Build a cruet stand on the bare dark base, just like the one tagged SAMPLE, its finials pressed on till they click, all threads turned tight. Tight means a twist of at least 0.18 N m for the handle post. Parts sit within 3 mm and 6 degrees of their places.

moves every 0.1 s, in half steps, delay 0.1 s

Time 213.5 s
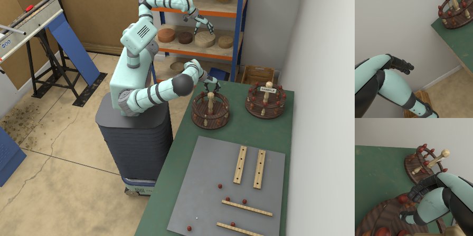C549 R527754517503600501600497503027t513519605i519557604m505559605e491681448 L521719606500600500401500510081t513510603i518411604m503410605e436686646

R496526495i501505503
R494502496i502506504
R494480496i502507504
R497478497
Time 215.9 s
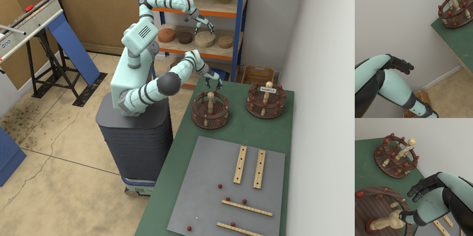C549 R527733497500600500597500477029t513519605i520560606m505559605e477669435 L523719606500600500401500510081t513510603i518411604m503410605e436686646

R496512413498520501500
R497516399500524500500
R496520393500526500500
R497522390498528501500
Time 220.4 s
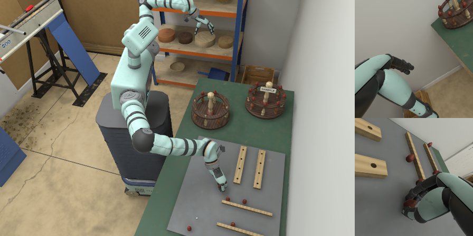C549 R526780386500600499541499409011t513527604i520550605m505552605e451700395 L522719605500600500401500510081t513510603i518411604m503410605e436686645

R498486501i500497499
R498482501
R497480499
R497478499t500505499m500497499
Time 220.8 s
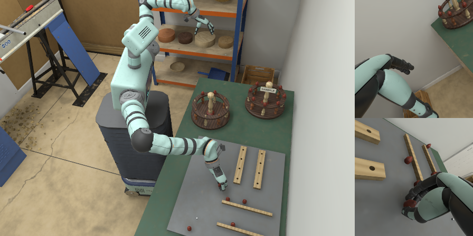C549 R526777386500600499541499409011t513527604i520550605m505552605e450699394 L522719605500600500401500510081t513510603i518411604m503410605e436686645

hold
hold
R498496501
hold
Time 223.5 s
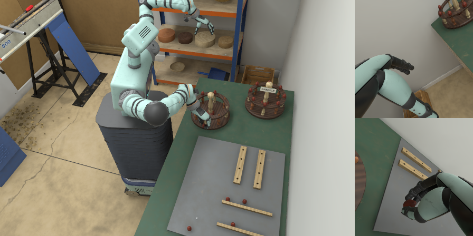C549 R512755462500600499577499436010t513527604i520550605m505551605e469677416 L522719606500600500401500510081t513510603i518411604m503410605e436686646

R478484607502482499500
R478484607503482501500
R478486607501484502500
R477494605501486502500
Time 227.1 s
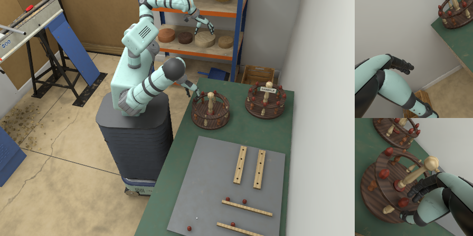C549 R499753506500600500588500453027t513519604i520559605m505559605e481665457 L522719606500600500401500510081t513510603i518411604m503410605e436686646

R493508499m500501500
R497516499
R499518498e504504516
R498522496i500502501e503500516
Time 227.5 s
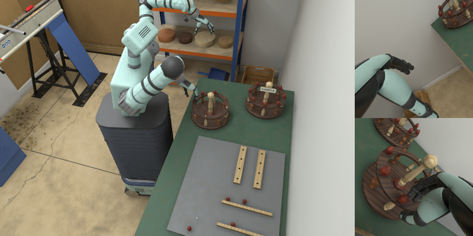C549 R498754506501600500588499453027t513519604i520558604m505560605e481665459 L522719606500600500401500510081t513510603i518411604m503410605e436686646

R497524497e504504516
R497522497i500505502e507506512
R497516497
R497498497i501506503
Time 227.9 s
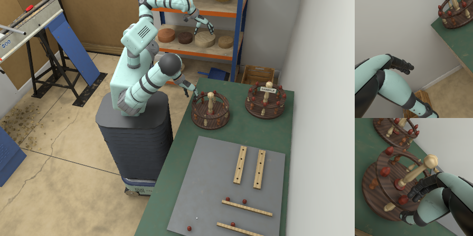C549 R498754506502600500588498453027t513519604i519557604m505560605e479663460 L522719606500600500401500510081t513510603i518411604m503410605e436686646

R497480497
R497478497i501504502
Ri500499500
Ri500497499
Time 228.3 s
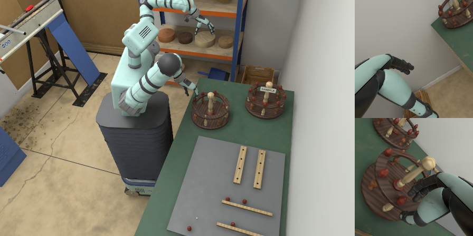C549 R498752506500600500588500453030t513519604i520563607m505560605e477662458 L523719606500600500401500510081t513510603i518411604m503410605e436686646

hold
hold
hold
R498498496
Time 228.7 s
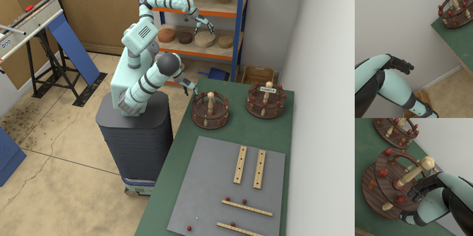C549 R498751506500600500588500453028t513519604i520560606m505560605e477662458 L522719606500600500401500510081t513510603i518411604m503410605e436686646

R498498496
R498498496
hold
hold
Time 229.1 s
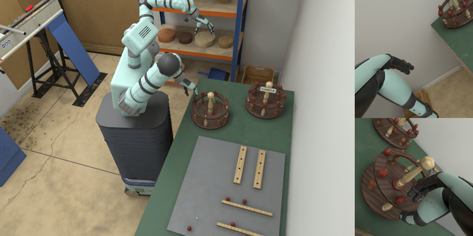C549 R498752505500600500588500453028t513519604i520560606m505560605e477662458 L522719606500600500401500510081t513510603i518411604m503410605e436686646

R497502499
R496506500
R496510500
R497516499
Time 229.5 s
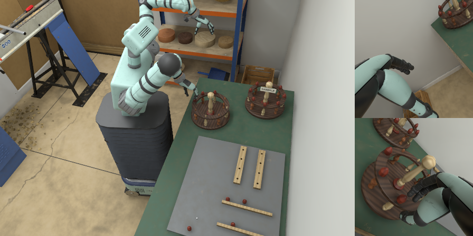C549 R498753506500600500588500453028t513519604i520560606m505560605e478662459 L522719606500600500401500510081t513510603i518411604m503410605e436686646

R499522498
R497530499i500501500
R497534497
R501498497500500500500t500499500i500505503
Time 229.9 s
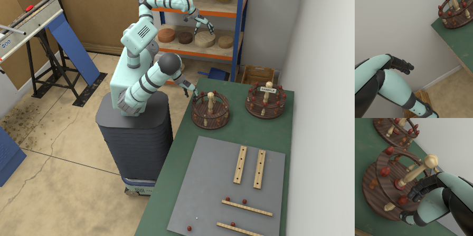C549 R498755506502600500588498453025t513519604i519554602m505560605e479663461 L522719606500600500401500510081t513510603i518411604m503410605e436686646

Ri501508504
Ri500506502
Ri500503501
hold
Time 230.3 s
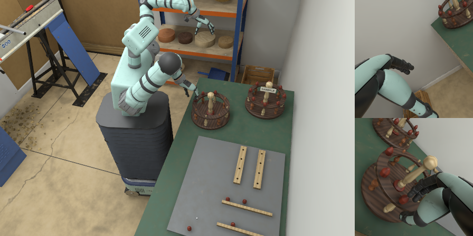C549 R499754506503600500588498453029t512518604i520559605m505560605e478662461 L523719606500600500401500510081t513510603i518411604m503410605e436686646

Ri501503501
R499500498
R499498498
R499496498
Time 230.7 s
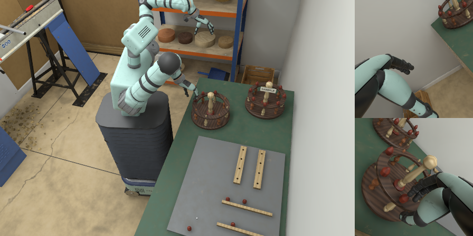C549 R499754506502600500588498453029t512518604i520561606m505560605e478662461 L522719606500600500401500510081t513510603i518411604m503410605e436686646

Rt500501500i500501500
R498484496
R498462494500502500500i500498499
R504452472500508500500
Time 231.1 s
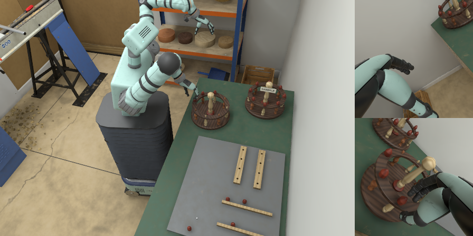C549 R499750506502600500588498452029t512519604i520561606m505560605e476661459 L522719606500600500401500510081t513510603i518411604m503410605e436686646

R514458440501512502500
R521474422501514502500e485506417
R520490420500514500500e490516426
R517500432499512498500
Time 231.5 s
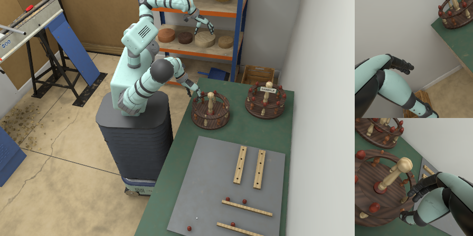C549 R503744491501600501583499444028t513519604i520560605m505560605e471661442 L522719606500600500401500510081t513510603i518411604m503410605e436686646

R511504450497508499500
R511504448498510501500
R512506432500512500500
R511508413500514500500
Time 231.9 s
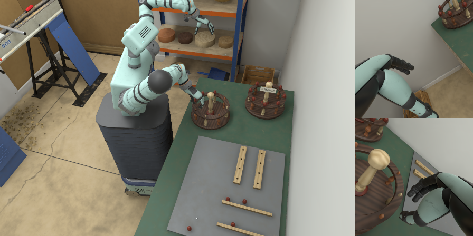C549 R506746478501600500578499438028t513519604i520560605m505560605e469665431 L522719606500600500401500510081t513510603i518411604m503410605e436686646

R508512397500516500500
R505512389499518498500
R501512389497518499500
R495512391498518501500
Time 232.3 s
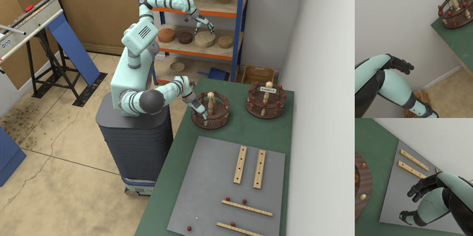C549 R508749455501600501570500428028t513519604i520560605m505560605e459673412 L522719605500600500401500510081t513510603i518411604m503410605e436686646

R493512390498520501500
R491512391498520501500
R489512392498518501500e432570442
R486512391497518499500
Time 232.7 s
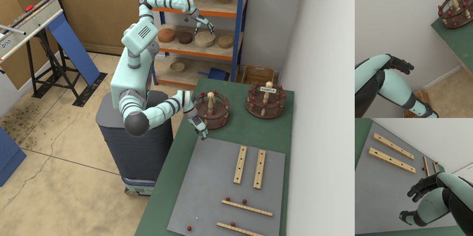C549 R507752432500600501559501420028t512519604i520560605m505560605e443687397 L522719606500600500401500510081t513510603i518411604m503410605e436686646

R486512391497518499500
R485512391498518501500
R482512390498520501500
R481510393499520498500
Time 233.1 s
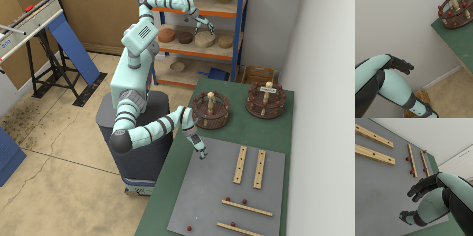C549 R504755408500600501548501412028t513519604i520560605m505560605e428699391 L522719605500600500401500510081t513510603i518411604m503410605e436686646

R479510394499518498500
R481510404498516501500
R483508418498514501500
R486504430497512499500
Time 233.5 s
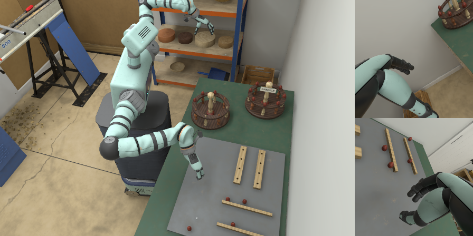C549 R501758389499600501538502407028t513519604i520560605m505560605e420704390 L522719605500600500401500510081t513510603i518411604m503410605e436686646

R486504436497510499500
R483506429498512501500
R481510415498516501500
R478514403499518498500
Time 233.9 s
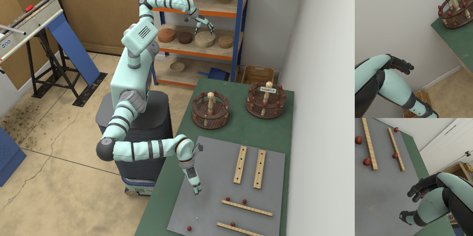C549 R497761370499600501527501404028t513519604i520560605m505560605e416706391 L522719605500600500401500510081t513510603i518411604m503410605e436686646

R478516396499518498500
R476522397498514501500
R478526401498510501500e522484500
R483530418e526484500
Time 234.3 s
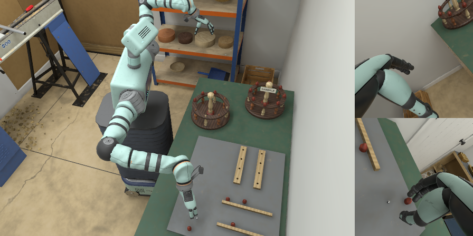C549 R492766348499600502517502401028t512519604i520560605m505560605e418704391 L522719605500600500401500510081t513510603i518411604m503410605e436686646

R487534443
R493526468
hold
R498498501
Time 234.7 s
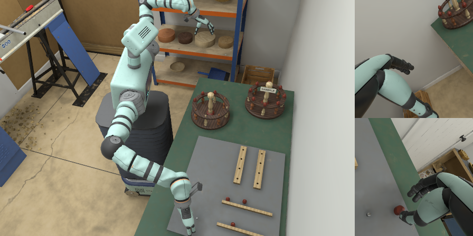C549 R491772339499600501516501401028t512519604i520560605m505560605e422703390 L522719605500600500401500510081t513510603i518411604m503410605e436686646

hold
hold
R499498503
R499502503
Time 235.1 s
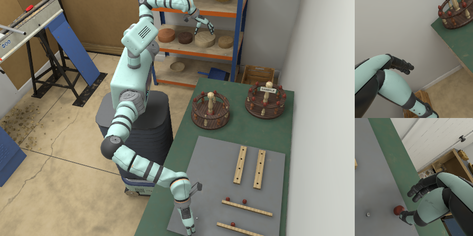C549 R491772339499600501516501401028t512519604i520560605m505560605e422703390 L522719605500600500401500510081t513510603i518411604m503410605e436686646

R495514504497500499500
R493526503
R494532502
R496530502
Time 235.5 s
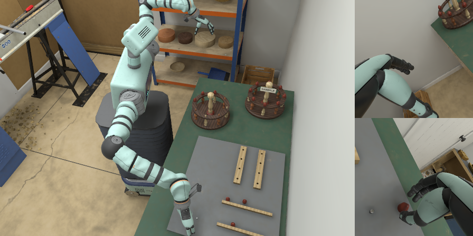C549 R490778340500600500516500401028t512519604i520560605m505560605e423703390 L522719605500600500401500510081t513510603i518411604m503410605e436686646

R498516501
R498502501
hold
Rt500503500i500497500m500496500
Rt500504500i500495500m500495500
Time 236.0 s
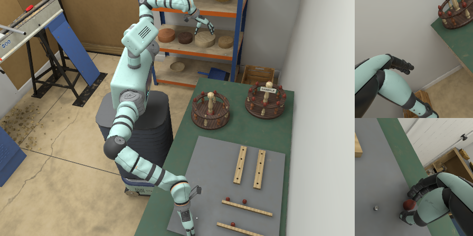C549 R490780340500600500516500401028t512519604i520560605m505560605e424703390 L522719605500600500401500510081t513510603i518411604m503410605e436686646

Rt500504500m500495500
Rt500504500i500495500m500495500
Rt500504500i500495500m500496500
hold
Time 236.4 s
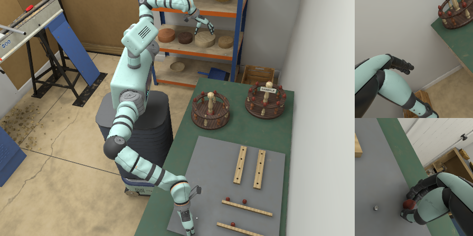C549 R490780340500600500516500401017t513524604i520554605m505553605e424703390 L522719605500600500401500510081t513510603i518411604m503410605e436686646

Rt500501500i499499500
Rt500506498i499497499m500496498
Rt501508498i499496499m500495498
R498492501
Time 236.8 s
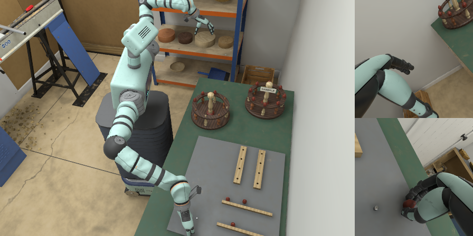C549 R490780340500600500516500401012t513527604i520551605m505551605e424703390 L522719605500600500401500510081t513510603i518411604m503410605e436686646

R499488503
R499484503
R498482501t500506498
R498480501
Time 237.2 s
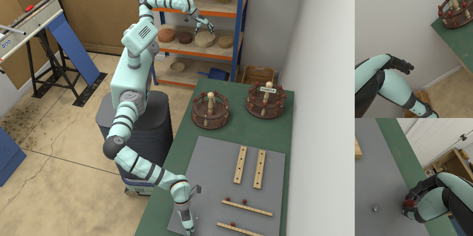C549 R490778340500600500516500401011t513527604i520551605m505550605e423703390 L522719605500600500401500510081t513510603i518411604m503410605e436686646

R498478501
hold
hold
hold
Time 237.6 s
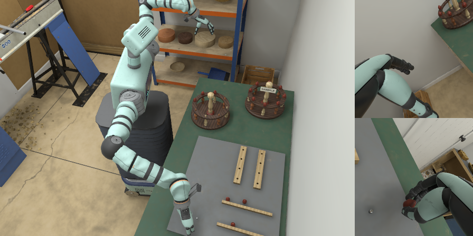C549 R490775340500600500516500401011t513527604i520551605m505550605e422703390 L522719605500600500401500510081t513510603i518411604m503410605e436686646

hold
hold
R497494503
R498494505
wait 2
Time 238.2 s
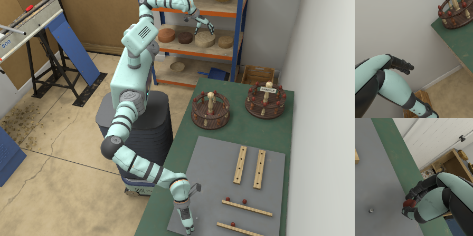C549 R490775340500600500516500401011t513527604i520551605m505550605e422703390 L522719605500600500401500510081t513510603i518411604m503410605e436686646

R499494503
R502484510500498500500
R507472523499494498500
R519464546499490498500
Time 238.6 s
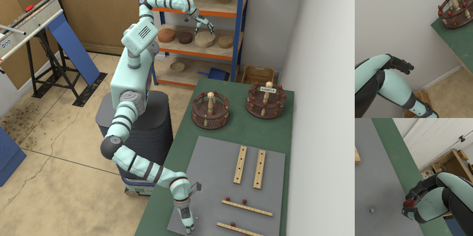C549 R490774341500600500517500401011t513527604i520551605m505550605e421703390 L522719605500600500401500510081t513510603i518411604m503410605e436686646

R531464567500488500500
R539468583501486502500
R545472592500484500500
R547476595500484500500
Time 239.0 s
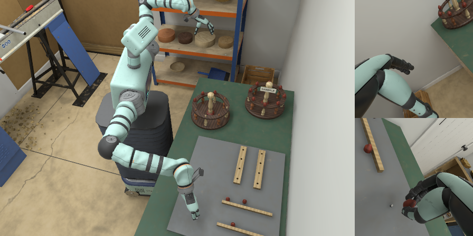C549 R498766357500600499527499404011t513527604i520551605m505550605e420703391 L522719605500600500401500510081t513510603i518411604m503410605e436686646

R547480595502484499500
R542484589503486501500
R537486578501488502500
R530488566500488500500
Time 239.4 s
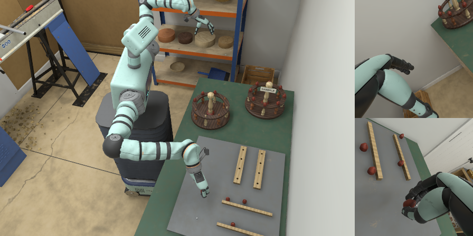C549 R508763376500600499537499407011t513527604i520551605m505550605e427701391 L522719605500600500401500510081t513510603i518411604m503410605e436686646

R527490558502490499500
R528490562502490499500
R534488575502488499500
R540486585500486500500
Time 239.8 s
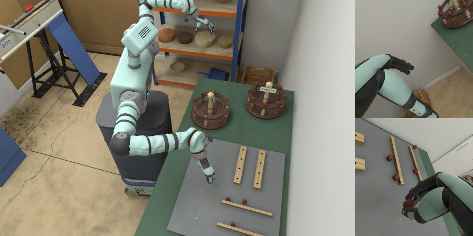C549 R515761390500600499545499411011t513527604i520551605m505550605e435699391 L522719605500600500401500510081t513510603i518411604m503410605e436686646

R543486592500484500500
R543484597500484500500e567476520
R539484598502484499500t499506499
R539484598502484499500
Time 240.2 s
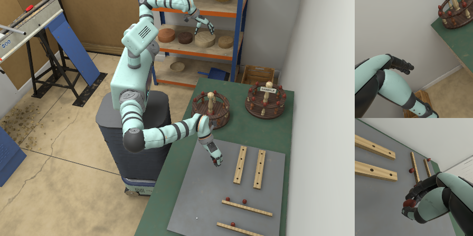C549 R524758411500600499555499417011t513527604i520551605m505550605e449695396 L522719605500600500401500510081t513510603i518411604m503410605e436686646

R539484597500484500500
R537484597500484500500
R536484600502484499500
R533486599502484499500t500505499m500498500
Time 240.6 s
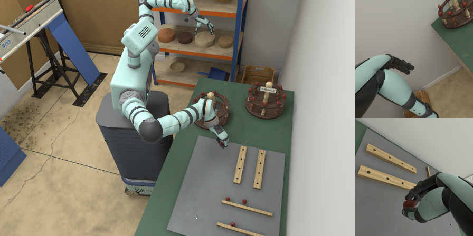C549 R533756433500600499565499424011t512527604i520551605m505550605e465691404 L522719606500600500401500510081t513510603i518411604m503410605e436686646

R531486600502482499500t500504499
R529484600502482499500i500498499
R527484599502484499500t500502499m500498499
R523486601500484500500i500499499m500499499
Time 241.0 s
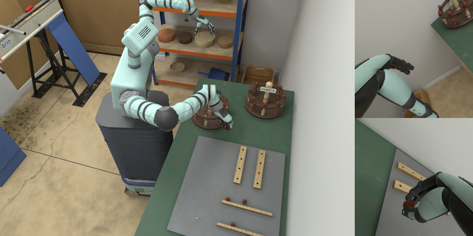C549 R540753455500600500574500433011t512527604i520551605m505551606e478689416 L522719606500600500401500510081t513510603i518411604m503410605e436686646

R519486601499484498500t501501499
R513484599501484497500t501505499m500498499
R510486589502486499500t501507499i499497500m500497499
R504490570502490499500t501507498
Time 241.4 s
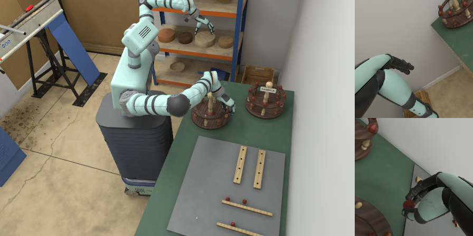C549 R544751475500600499580499441012t512526604i520551605m505551605e486687428 L522719606500600500401500510081t513510603i518411604m503410605e436686646

R501492554502492499500i499496499m500496499
R499492548502492499500
R497494555502490499500
R497500571502490499500t501507499
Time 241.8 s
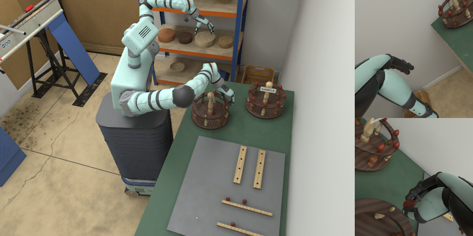C549 R545749490500600500585500447011t513527604i520550605m505550605e491686440 L522719606500600500401500510081t513510603i518411604m503410605e436686646

R497506581500490500500
R498520568500492500500
R498530542
R496522517t500505498i500497499m500497499
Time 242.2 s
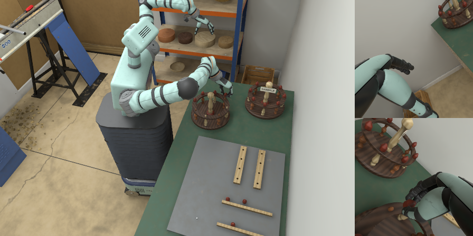C549 R545753506500600499588500452011t513527605i520550605m505550605e496688451 L522719606500600500401500510081t513510603i518411604m503410605e436686646

Rt500503499i500498500m500498499
Rt500502499i500499500
Rm500499500
hold
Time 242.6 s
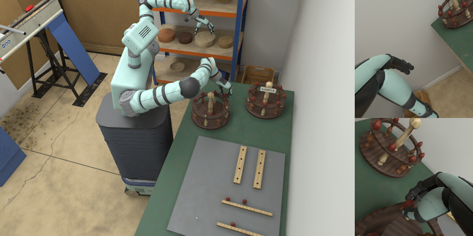C549 R545755507500600500588500452012t513526604i520551605m505550605e496689452 L522719606500600500401500510081t513510603i518411604m503410605e436686646

hold
Rt500504499i499498499m500498499
R498498496
hold
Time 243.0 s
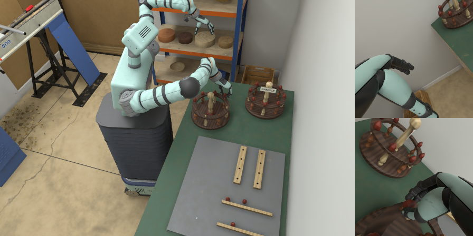C549 R545755507500600500588500453012t513526604i520551605m505551606e496689452 L522719606500600500401500510081t513510603i518411604m503410605e436686646

R498496496t501507498i500497499m500497498
Rm500496498
Rt501508498i500496499
R497500497
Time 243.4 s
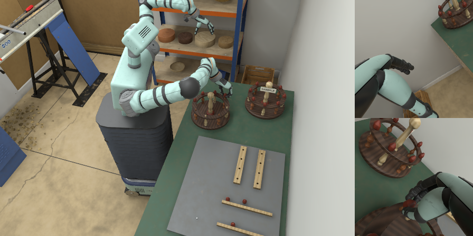C549 R545755507500600500588500453011t513527604i520550605m505550605e496689452 L522719606500600500401500510081t513510603i518411604m503410605e436686646

R496506495
R496508495
R497508497
R497508499
